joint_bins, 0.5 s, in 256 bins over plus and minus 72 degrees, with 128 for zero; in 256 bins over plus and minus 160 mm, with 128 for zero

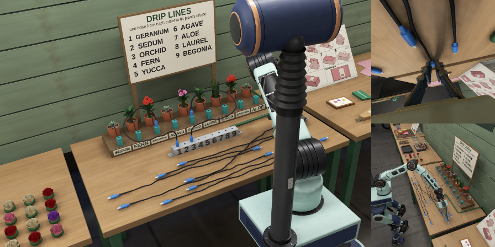R joints 8 59 -24 84 -50 26 -71, 577 -428 29, 10 -70 -70, 99 13 1, 12. Torso joints 330. Base. Camera -688 583 984, 81 -28 -52, -37 -93 -8

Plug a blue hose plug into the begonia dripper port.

143 110 151 116 153 150 111 0 128 128 128 128
